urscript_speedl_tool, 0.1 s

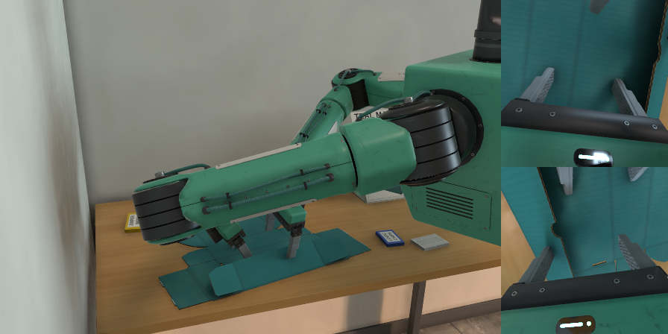R 72 594 1094, -11 97 20, -45 -23 86, 99. L -26 631 1099, 41 89 21, 46 0 -89, 90. Base. Camera 649, 0 34 94, 100 0 0

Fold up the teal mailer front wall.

speedl(in_tool([0.000, -0.004, 0.038, 0.00, 0.00, 0.00]), a=5) # right
rq_move(23) # right
speedl(in_tool([0.000, 0.000, 0.000, 0.00, 0.00, 0.00]), a=5) # left
rq_move(46) # left
set_base([0.000, 0.000, 0.00])
